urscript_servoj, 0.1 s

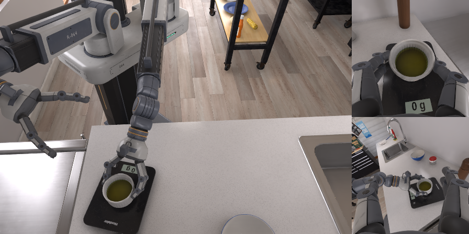R joints 70 101 55 70 -98 23, 418 -514 305, 84 39 -37, 32 -92 -24, 126, tips 0 -75 146, 12 74 147, -12 74 147. L joints -49 82 209 30 -33 52, 528 -491 78, 30 -76 -57, -93 -36 -1, 80, tips 0 52 146, 12 -46 147, -12 -45 147. Torso joints 703. Camera 847 -601 764, -43 47 -77, 74 67 0
servoj([1.2187, 1.7678, 0.055, 1.2146, -1.7158, 0.4097]) # right
rq_move(0) # right
set_thumb([0.000, -0.075, 0.146]) # right
set_index([0.012, 0.074, 0.147]) # right
set_middle([-0.012, 0.074, 0.147]) # right
servoj([-0.8628, 1.4375, 0.209, 0.5284, -0.5698, 0.9063]) # left
rq_move(92) # left
set_thumb([0.000, 0.052, 0.146]) # left
set_index([0.012, -0.046, 0.147]) # left
set_middle([-0.012, -0.045, 0.147]) # left
set_torso([0.703])

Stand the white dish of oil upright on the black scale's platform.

servoj([-0.8712, 1.4190, 0.218, 0.5543, -0.5503, 0.8800]) # left
rq_move(122) # left
set_thumb([0.000, 0.034, 0.145]) # left
set_index([0.012, -0.030, 0.146]) # left
set_middle([-0.012, -0.029, 0.146]) # left
